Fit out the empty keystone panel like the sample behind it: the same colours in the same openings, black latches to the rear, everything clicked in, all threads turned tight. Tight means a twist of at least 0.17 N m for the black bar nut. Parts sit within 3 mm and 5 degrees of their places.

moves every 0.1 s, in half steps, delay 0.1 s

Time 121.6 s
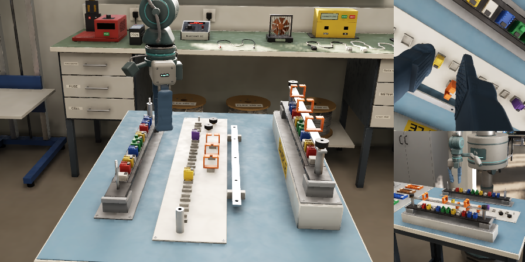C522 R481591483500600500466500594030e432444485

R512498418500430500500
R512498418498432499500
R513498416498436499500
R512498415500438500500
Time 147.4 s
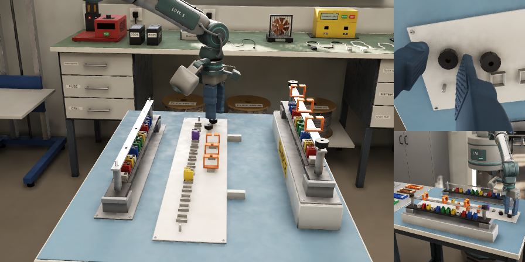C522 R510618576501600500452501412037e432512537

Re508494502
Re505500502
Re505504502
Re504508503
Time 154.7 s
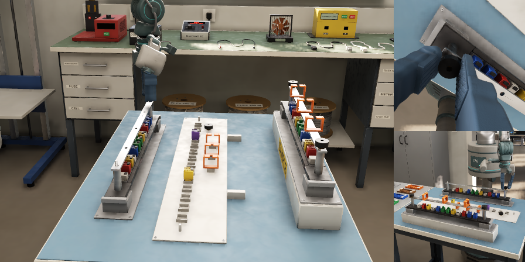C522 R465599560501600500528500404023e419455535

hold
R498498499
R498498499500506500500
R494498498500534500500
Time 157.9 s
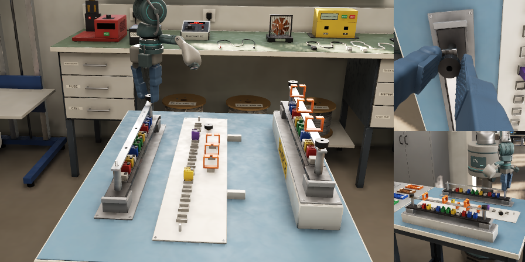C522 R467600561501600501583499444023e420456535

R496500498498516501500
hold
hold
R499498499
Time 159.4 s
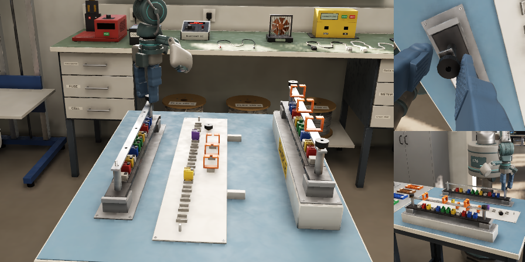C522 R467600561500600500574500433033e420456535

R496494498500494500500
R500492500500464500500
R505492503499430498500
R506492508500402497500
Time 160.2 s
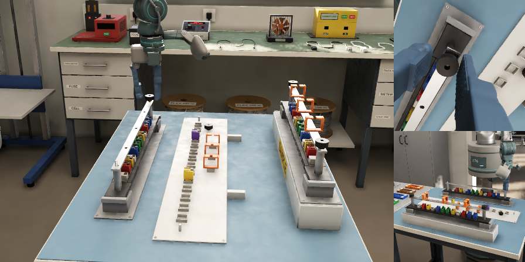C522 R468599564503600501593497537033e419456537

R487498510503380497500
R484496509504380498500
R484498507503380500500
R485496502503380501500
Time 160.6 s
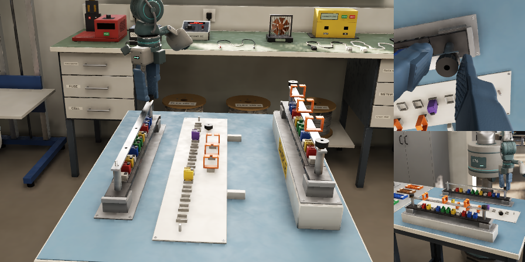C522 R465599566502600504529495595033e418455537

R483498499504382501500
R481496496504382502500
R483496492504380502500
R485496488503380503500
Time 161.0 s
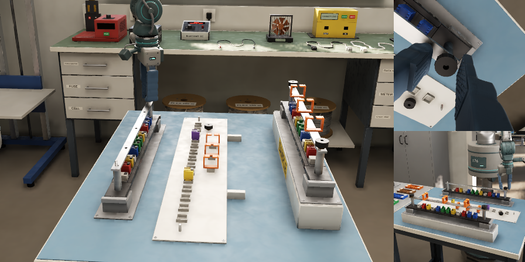C522 R462599566497600506445494583033e419455536

R487498487502380504500
R490498485501380501500
R493498483501380502500
R496496482499380503500
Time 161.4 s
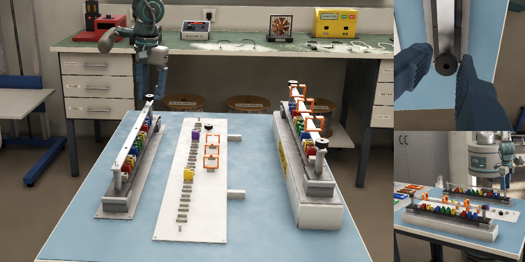C522 R460599563493600502401492510033e419455536

R499496482499380504500
R503498484498382504500
R507498483497382501500
R510498487497380501500
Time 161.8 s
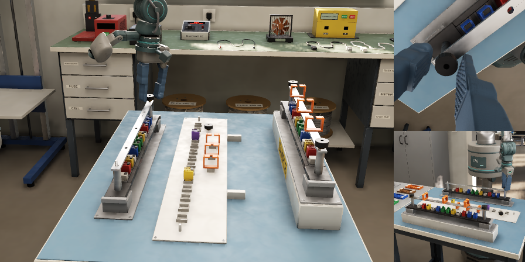C522 R462599560493600493430490429033e419456537

R509496490497384500500
R510496493497398500500
R510496498497418499500
R504500501498454500500
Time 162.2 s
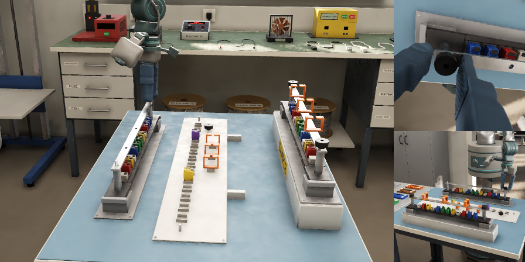C522 R464599559500599488498488401033e418456539

R500502504500486500483
hold
R498498500
hold
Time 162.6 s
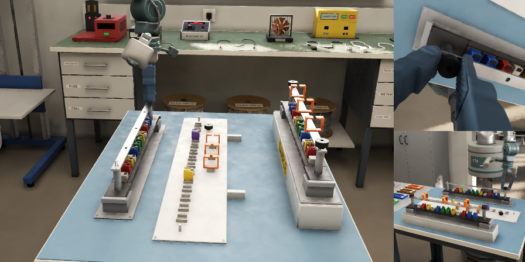C522 R465600559501599488504488401023e418457539

R496496498500508500500
R492496498500536500492
R490496498500566498500
R486496500500592500500
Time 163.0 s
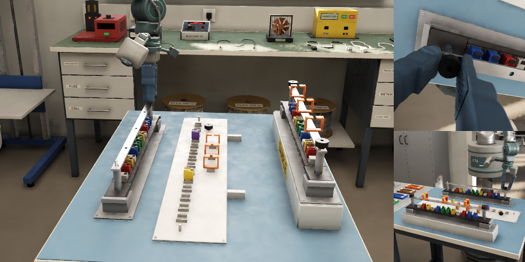C522 R463600560497599489471488405023e419457539

R484496503500606500500
R485496505500612500500
R488496507500612500500
R490496510500612500500
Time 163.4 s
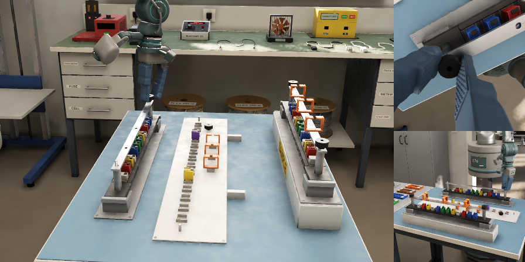C522 R462600561490599495410489457023e420458537

R492496511500614500500
R494496513502614501500
R497496512502612500500
R500496512500612500500
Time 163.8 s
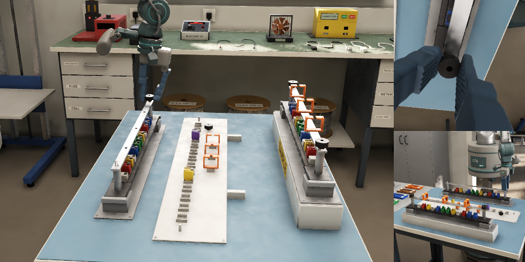C522 R461600563489599504405488528023e421457535

R502496512500612500500
R504498510502614499500
R507498507501614499500
R508498506500612500500
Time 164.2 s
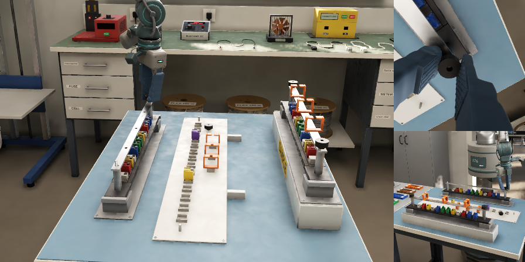C522 R463600565496599511458488590023e420456534

R509498504500612500500
R510498500500612498500
R510498498500612498500
R509498496500606498500
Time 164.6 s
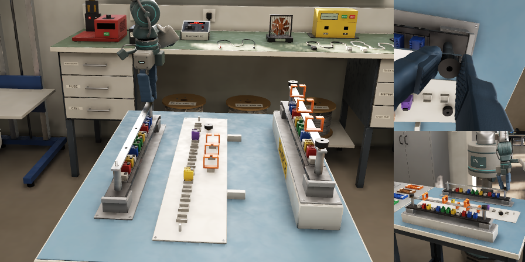C522 R466600565506599511547488587023e419454535

R506498495499600498500
R506498491502598499500
R504498490501596499500
R502498489498594499500
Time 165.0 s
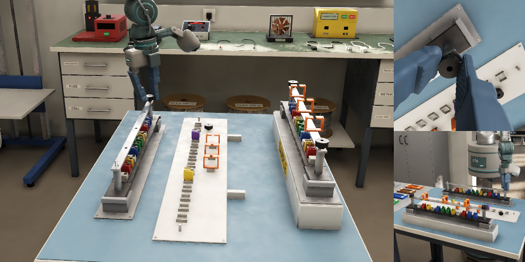C522 R467600564511599506589488543023e418454536

R501498487498596499500
R499498487500596498500
R496498488500590498500
R497498490500576498500
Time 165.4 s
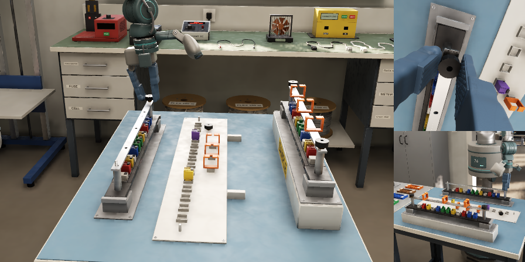C522 R467600562512599497594488469023e417454538

R498498492499544498500
hold
R498498496499502498500
hold
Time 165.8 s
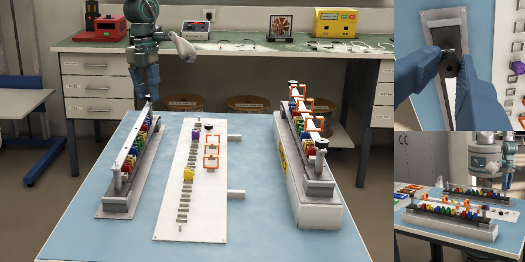C522 R467600561511599495590488457023e417455538

hold
R499498498499498498510
hold
hold
hold
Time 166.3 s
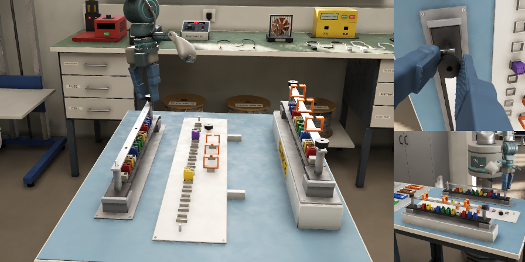C522 R467600561511599495590488458033e417455539

R497496499500492500500
R501492502500462500500
R505490506500432500500
R504492509500412500500
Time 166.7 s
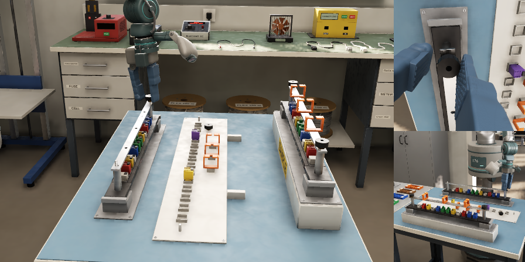C522 R468599562512599497596487475033e417454538

R499496513502404500500
R493498513502402500500
R491496511502402500500
R490496512502402501500
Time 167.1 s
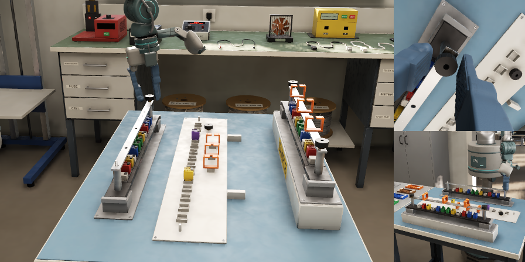C522 R468599564512599505590487543033e418453536

R488496510500402500500
R487498507500400500500
R486498505503394500500
R482496502503390501500
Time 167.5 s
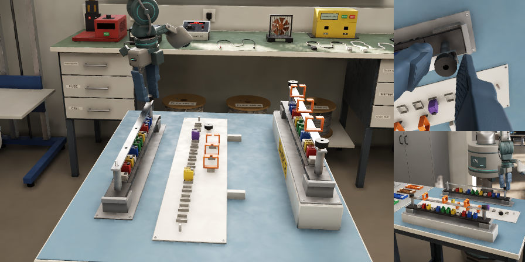C522 R466599567506599511538488592033e419454535

R480496499501384502500
R479496497500380500500
R482498493502380500500
R483498488502380501500
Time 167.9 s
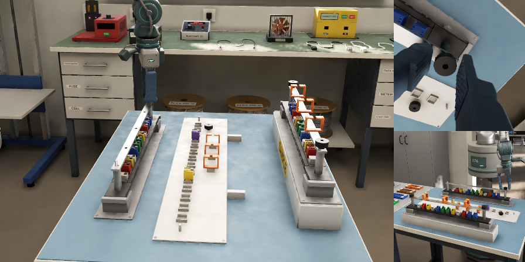C522 R462599567496599511455488589033e420455535

R487498483499380502500
R489496482499382501500
R493496483500382500500
R497498482500380500500
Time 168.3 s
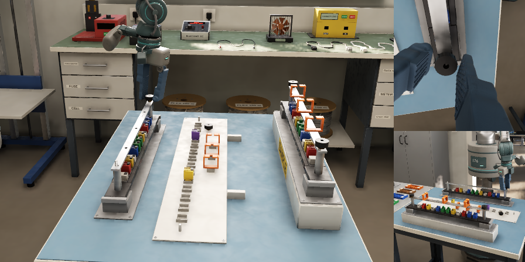C522 R460599563489599503403488522033e420456536

R501498482498380500500
R503498482498380500500
R507496483500382500500
R510496485500382500500
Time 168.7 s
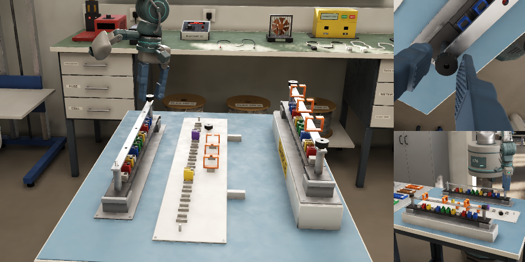C522 R461599560491599492430488430033e420457537

R512496489498382499500
R514498495499382498500
R513498499500392500500
R512498500500406500500
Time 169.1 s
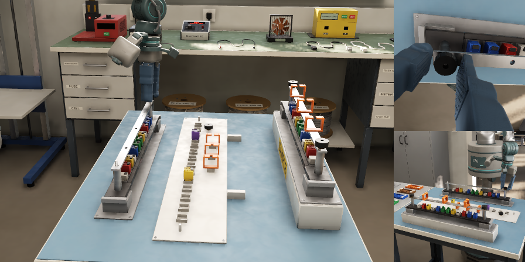C522 R464599559500599488498488401033e418456539

R506498500500438498500
R499502504500474498483
hold
R498500501
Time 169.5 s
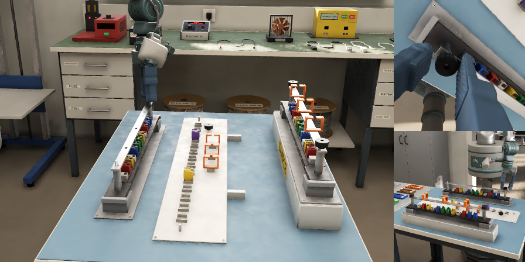C522 R465600559504599489534488407024e418456539

hold
hold
R495498496500526500492
R491498495500560500500
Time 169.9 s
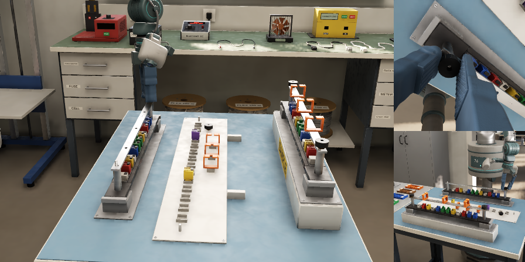C522 R465600560503599488522488403023e418456539

R488498497500590500500
R486498499500608500500
R484496502500618500500
R485496505500622500500
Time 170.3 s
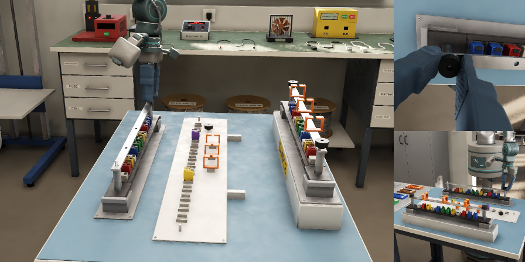C522 R463600560495599489456488411023e419458539

R486496508500622500500
R488496508500620500500
R491496511500620500500
R493496512500620500500
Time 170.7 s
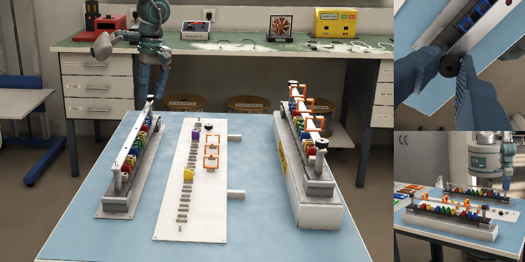C522 R461600562489599498403489479023e421458537

R496496512500620500500
R499496512500620500500
R502496512500620500500
R503496510502618499500
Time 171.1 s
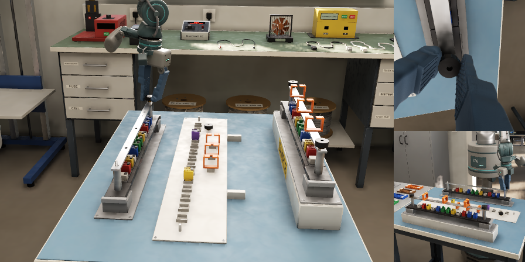C522 R462600565491599507423488562023e421457535

R507496507501618499500
R508496506500620500500
R510496502500618500500
R508496499500616498500
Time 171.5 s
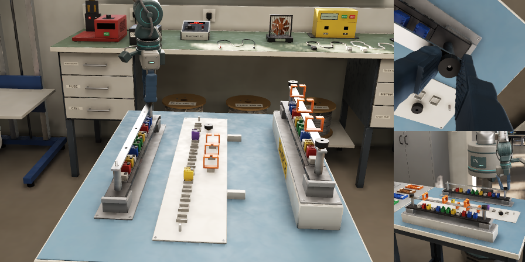C522 R464600566500599512498488599023e420455534

R508496498500612498500
R507496496500604500500
R505496493500600500500
R504496492499598498500
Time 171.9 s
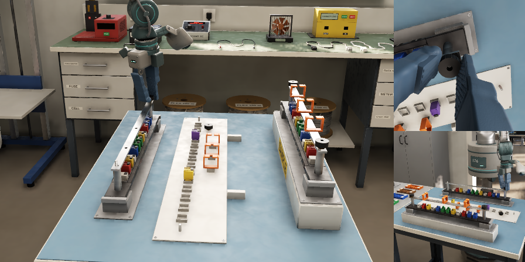C522 R467600565508599509569488571023e419454535

R504496490500596497500
R502496489499596497500
R500496489501598498500
R498496487500598498500
